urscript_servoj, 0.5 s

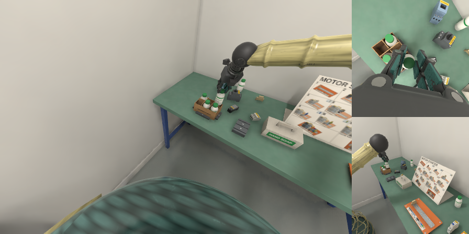R joints 126 34 62 111 93 60 59, 755 -37 185, 42 12 -90, 30 -95 1, 27. Torso joints 469. Base. Camera 126 26 557, 65 22 -73, 33 -95 0
servoj([2.1943, 0.5856, 1.0835, 1.9444, 1.6201, 1.0402, 1.0241])
rq_move(194)
set_torso([0.469])
set_base([0.000, 0.000, 0.0000])

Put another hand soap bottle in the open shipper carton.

servoj([2.1528, 0.5839, 1.0639, 1.9628, 1.5544, 1.0107, 1.0668])
rq_move(207)
set_torso([0.468])
set_base([0.000, 0.000, 0.0004])
